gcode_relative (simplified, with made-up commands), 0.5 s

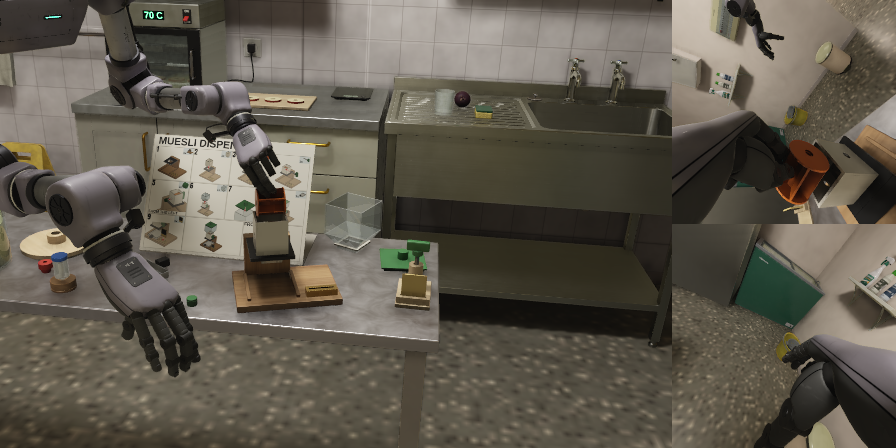R 583 -217 227, 0 0 -100, 100 0 0, 96, tips 15 -12 123, 26 105 124, 5 106 125, -16 106 122, -40 102 103. L 379 317 256, 43 25 -87, -59 80 -6, 0, tips 15 -42 124, 21 -54 125, 5 -53 125, -12 -43 56, -28 -40 51. Base. Camera 1203 -779 756, -47 79 -39, 85 52 3

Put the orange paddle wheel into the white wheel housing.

T2 G91 G1 X-0.2 Y0.0 Z-10.0 A-0.3 B0.1 C-0.5 S0.0
